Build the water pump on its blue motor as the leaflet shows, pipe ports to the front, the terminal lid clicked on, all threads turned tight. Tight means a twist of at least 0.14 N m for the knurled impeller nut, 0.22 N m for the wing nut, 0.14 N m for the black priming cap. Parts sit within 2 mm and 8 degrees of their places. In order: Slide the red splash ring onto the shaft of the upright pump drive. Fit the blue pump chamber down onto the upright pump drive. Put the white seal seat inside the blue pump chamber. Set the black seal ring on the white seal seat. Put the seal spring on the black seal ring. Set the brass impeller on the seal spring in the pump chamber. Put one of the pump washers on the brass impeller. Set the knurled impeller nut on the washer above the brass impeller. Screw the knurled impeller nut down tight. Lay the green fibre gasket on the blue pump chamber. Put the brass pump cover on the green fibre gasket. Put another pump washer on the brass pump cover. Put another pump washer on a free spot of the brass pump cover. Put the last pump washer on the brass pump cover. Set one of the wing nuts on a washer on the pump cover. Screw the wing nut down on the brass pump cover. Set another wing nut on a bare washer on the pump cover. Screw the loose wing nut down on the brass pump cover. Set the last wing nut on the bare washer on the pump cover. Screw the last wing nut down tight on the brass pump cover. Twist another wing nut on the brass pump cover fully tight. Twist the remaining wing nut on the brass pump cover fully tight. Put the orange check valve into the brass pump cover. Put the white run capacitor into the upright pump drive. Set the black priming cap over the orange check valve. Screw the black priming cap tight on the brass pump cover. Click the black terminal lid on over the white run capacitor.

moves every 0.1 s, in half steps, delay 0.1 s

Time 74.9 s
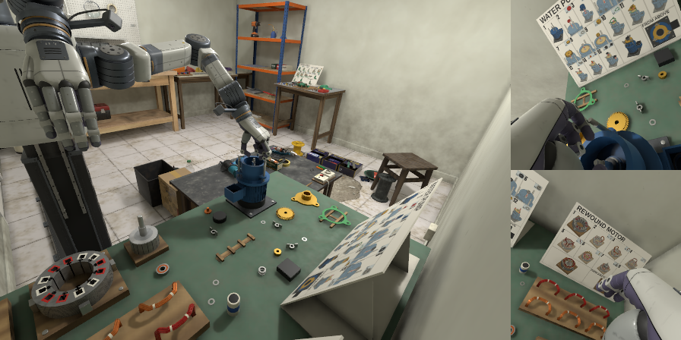C528 R429535351501600500559499419096t515488623i521606624m504606625r487607622l472604602e345455336 L505584430500600500413500549017t517476606i517430608m506457574r490460566l478461559e446508511

L516512395500528500500
L517522389500530500500
L517528391500530500500
L514530393500530498500
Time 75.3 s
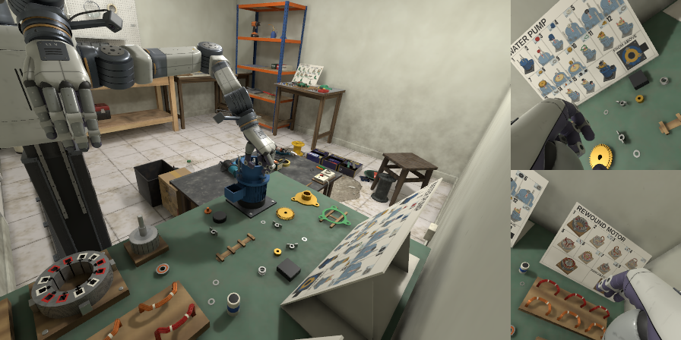C528 R429535351500600500559500419096t515488623i521606624m504606625r487607622l472604602e345455336 L508587409499600500424500565017t517476606i517430608m506457574r490460566l478461559e460515499

L514536393500530498500
L514540395500530500500
L514546397500530500500
L514550401500530500500
